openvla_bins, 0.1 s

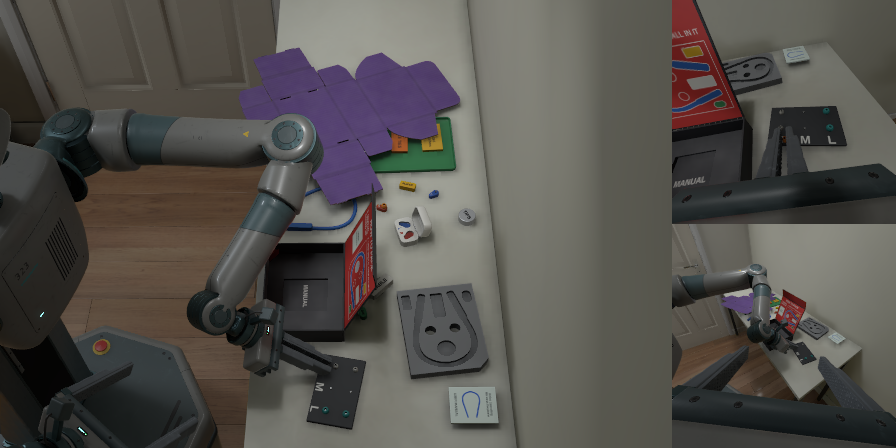R -270 262 1334, 54 -25 81, 77 54 -34, 128. L -25 267 1683, 75 43 50, -6 80 -60, 8. Base. Camera 1531, -4 -60 -80

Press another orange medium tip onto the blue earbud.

128 128 128 128 128 128 255 128 125 124 128 128 128 17 128 128 128
